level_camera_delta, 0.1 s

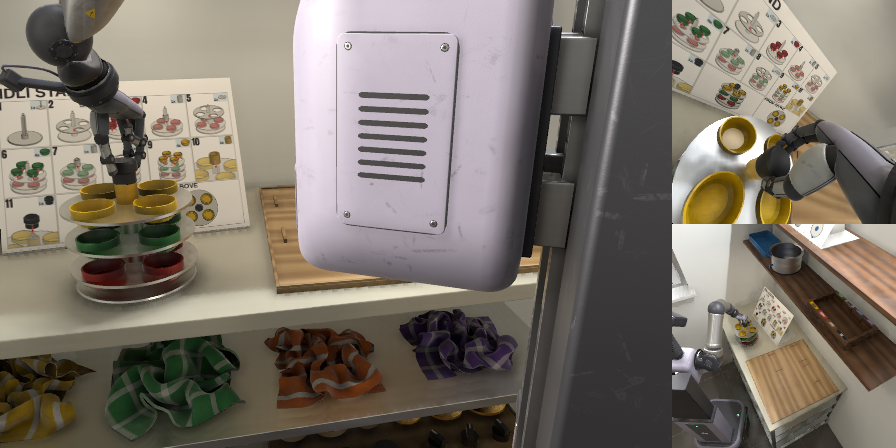R -307 200 776, 0 100 0, 25 0 97, 38, tips 10 13 104, 20 64 106, 4 64 106, -9 37 47. Base. Camera 384, 0 35 94, 100 0 0

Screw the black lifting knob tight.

R501500499500480500518t502490500i500509500m501512499r500499504
